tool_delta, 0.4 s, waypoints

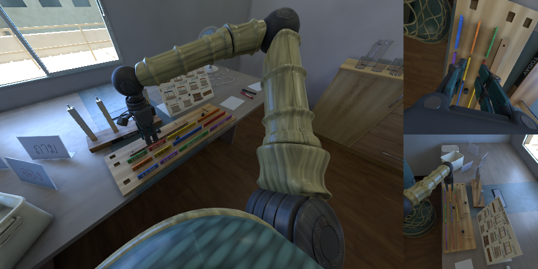R -220 397 402, 0 100 0, -67 0 74, 30. Camera 545, 0 69 72, 100 0 0

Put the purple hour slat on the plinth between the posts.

R467447567500500498497
